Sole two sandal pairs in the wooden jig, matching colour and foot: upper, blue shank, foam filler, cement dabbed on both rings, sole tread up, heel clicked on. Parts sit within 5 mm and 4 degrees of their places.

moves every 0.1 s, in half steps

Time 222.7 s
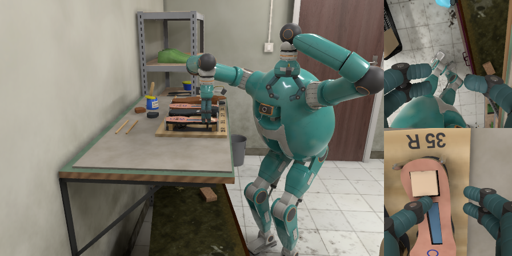C519 R514597558500600500492500400038t500472645i512527647m488527646e502552631 L583569522499600501404499528035t500527630i512474631m488474631e643547493

R491484500
R491476500
R493474499
R496484500
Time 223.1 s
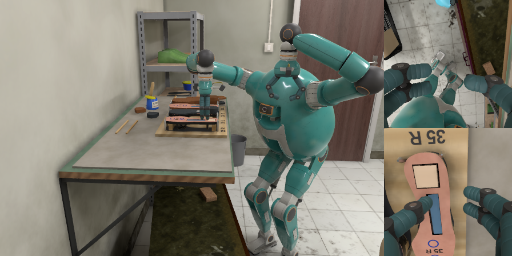C519 R513593558500600500492500400038t500472645i512527647m488527646e503550631 L583569522499600501404499528035t500527630i512474631m488474631e643547493

R498494501
hold
hold
R494498510t500501500i500499500
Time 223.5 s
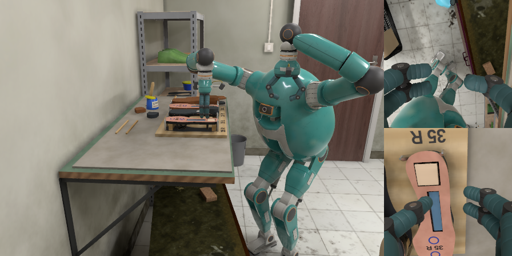C519 R512592558500600500492500400038t500472645i512527647m488527646e503550631 L583569522499600501404499528035t500527630i512474631m488474631e643547493

R487496523501502502500t500504499i500497499m500497499
R476494540499506503500t500501500i500499500m500500501
R466490559499510503500t500504499i500497499m500497499e479490562
R457486576499512503500t500499500i500500501m500500501
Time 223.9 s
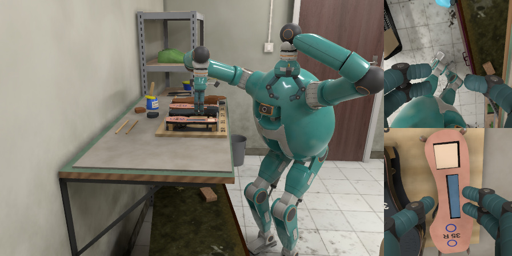C519 R506590569498600499487499401033t500475645i512525646m488525646e500549640 L583569522499600501404499528035t500527630i512474631m488474631e643547493

R452482583500512504500
R449484587500514504500i500501500m500501500
R449484587499514503500
R449484587499514503500e494496585
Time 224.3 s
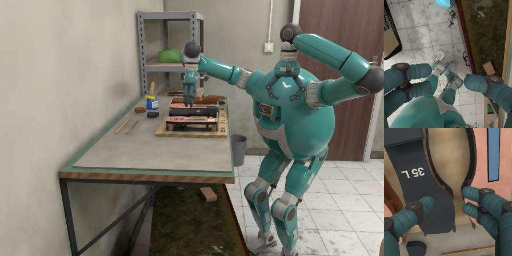C519 R495587588495600499477498403035t500474645i512525646m488526646e496548658 L583569522499600501404499528035t500527630i512474631m488474631e643546493

R449484587500512504500e500494584
R449484587500512504500e504496578
R449484587500514504500e506502579
R448484585497514504500e512500576
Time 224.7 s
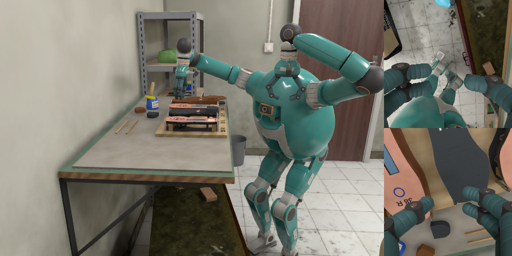C519 R484583607492600498467496406035t500474645i512526646m488526646e496547677 L583569522499600501404499528035t500527630i512474631m488474631e643546493

R450484584497514504500
R451484586500514504500
R449482587500512504500
R449484587497512504500
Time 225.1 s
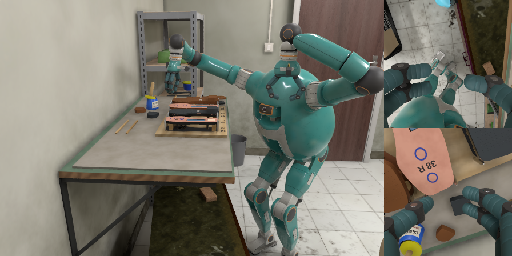C519 R472579625489599498458493409035t500474645i512526646m488526646e500548692 L583569522499600501404499528035t500527630i512474631m488474631e643547493

R449484587497514504500
R449484587498514505500
R449484587498514505500e526496547
R449486587497514504500
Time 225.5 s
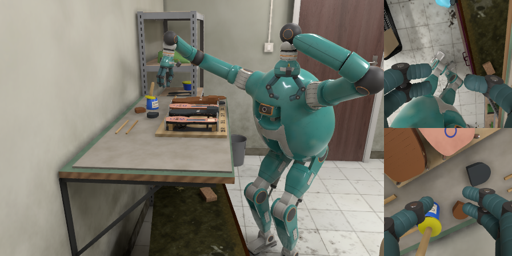C519 R461576644485599497449490414035t500474645i512526646m488526646e505549703 L583569522499600501404499528035t500527630i512474631m488474631e643547493

R451484586497514504500
R448484585498512505500
R450484584498512505500
R455486577497512504500
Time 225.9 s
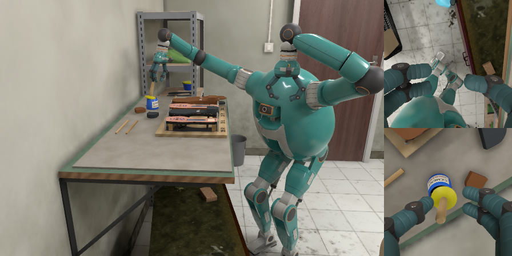C519 R450572663482598496442486420035t500474645i512526646m488526646e509550710 L583569522499600501404499528035t500527630i512474631m488474631e643547493

R461488567499510503500
R471492548499508503500
R484496529499506503500
R493498513
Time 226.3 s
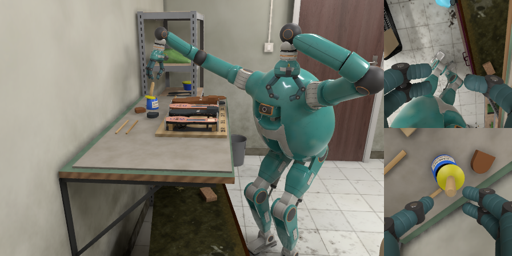C519 R445571672481598496438485423035t500474645i512526646m488526646e510550712 L583569522499600501404499528035t500527630i512474631m488474631e643547493

hold
hold
hold
hold
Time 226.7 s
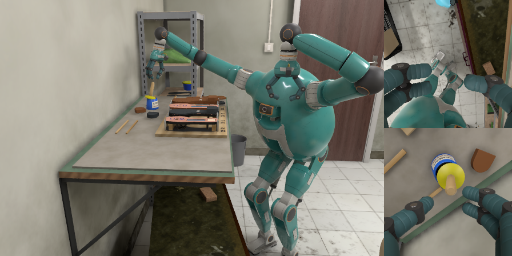C519 R445571672480598496438485423035t500474645i512526646m488526646e510550712 L583569522499600501404499528035t500527630i512474631m488474631e643547493

R497514495502500504500
R493530492503500505500
R491546496
R488554500
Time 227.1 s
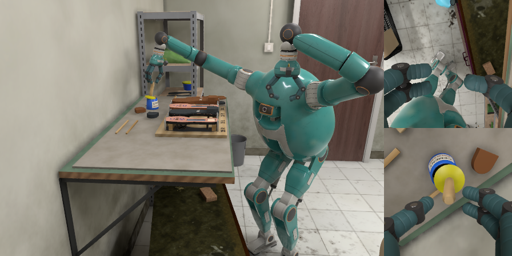C519 R443578671478598498438484423035t500474645i512526646m488526646e511551713 L583569522499600501404499528035t500527630i512474631m488474631e643547493

R486560499
R486560499
R488550500498500501500
R491538500
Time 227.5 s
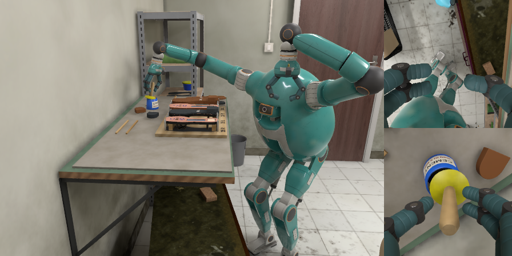C519 R440590671478598497438484423035t500474645i512526646m488526646e511553715 L583569522499600501404499528035t500527630i512474631m488474631e643547493

R496522500
hold
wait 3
R500500500t500503500i500496500m500496500
R499502498t500504500
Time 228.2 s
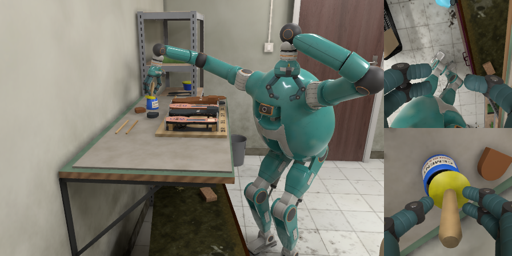C519 R440592671478597497438484423034t500474645i512525646m488525646e512554716 L583569522499600501404499528035t500527630i512474631m488474631e643547493

Ri500496500m500496500
Rt500504500i500496500m500496500
Rt500504500i500496500m500496500
Ri500496500m500496500
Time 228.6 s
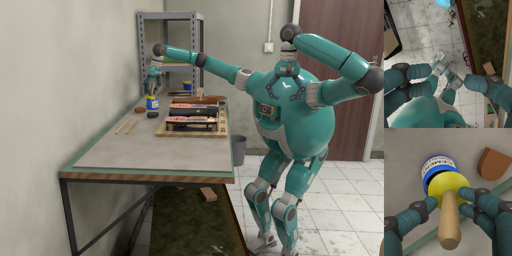C519 R440592671478597497438484423024t500479645i512520646m488520646e512554715 L583569522499600501404499528035t500527630i512474631m488474631e643547493

Rt500504500i500496500m500496500
Ri500496500m500496500
Rt500504500i500496500m500496500
Rt500504500i500496500m500496500
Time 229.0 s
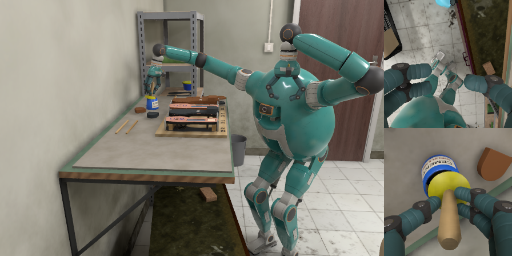C519 R440592671478597497438484423015t500483645i512515646m488515646e512554715 L583569522499600501404499528035t500527630i512474631m488474631e643547493

Ri500496500m500496500
Ri500495500m500496500
Rt500499500i500501500m500495500
R500498500t500504499i500497499m500498499
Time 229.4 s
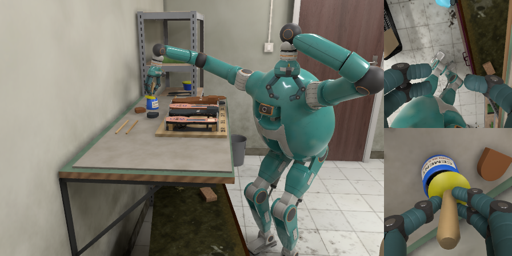C519 R440592671478597497438484423011t500484645i512513647m488512647e512554715 L583569522499600501404499528035t500527630i512474631m488474631e643547493

R501488502t500512495i500491496m500493496
R500472500t500516493i500488495m500491495
R503444496t500514494m500490496
R509426488501502497500e490482478
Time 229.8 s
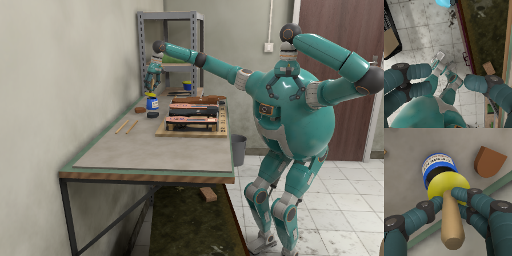C519 R440586670478597497438484423007t500487644i512512646m488511646e511553714 L583569522499600501404499528035t500527630i512474631m488474631e643547493

R534440461502500495500
R554468436501500490500m500490496
R565486423502500487500t500514493i500487495m500488495
R567490422500500488500t500515493m500487495
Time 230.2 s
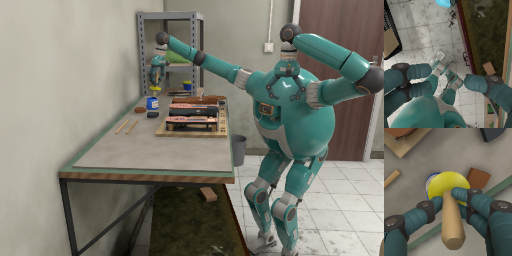C519 R450577659484599498437488423007t500487644i512512646m488511646e508550709 L583569522499600501404499528035t500527630i512474631m488474631e643546493

R567492422500500488500
R566494421502500487500t500517492i500485494m500486494
R566496421501500486500t500518491i500484493e482488459
R565498423500500487500e485486460
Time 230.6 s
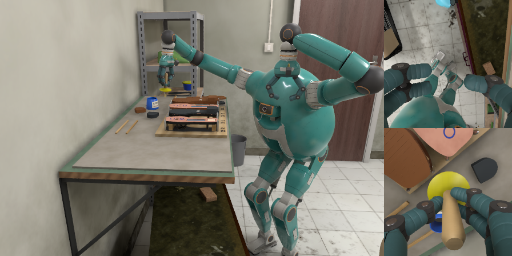C519 R465575642493600499436495423007t500487644i512511646m488511646e504548701 L583569522499600501404499528035t500527630i512474631m488474631e643546493

R560510431500500488500i500485493
R552524440501500490500
R534528461
R516526482500500496500
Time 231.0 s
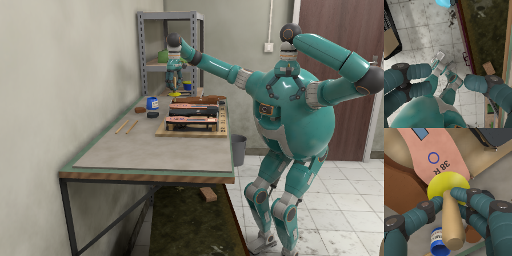C519 R476579629499600501436500423006t500488644i512511646m488511646e501548695 L583569522499600501404499528035t500527630i512474631m488474631e643546493

R504516495
hold
hold
hold
R499504503496500500500
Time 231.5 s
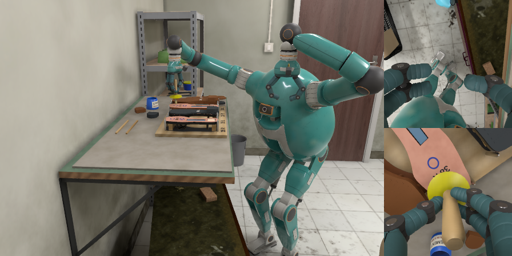C519 R477581628501600500436501423006t500488644i512511646m488511646e501549695 L583569522499600501404499528035t500527630i512474631m488474631e643546493

R499508503492500502500
R501510502
R500510500
R500506500
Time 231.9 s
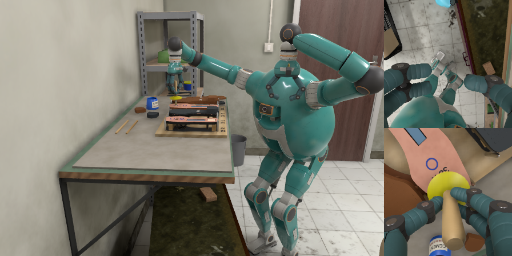C519 R477583629500600497436497423006t500488644i512511646m488511646e502550697 L583569522499600501404499528035t500527630i512474631m488474631e643546493

hold
hold
hold
R498496501
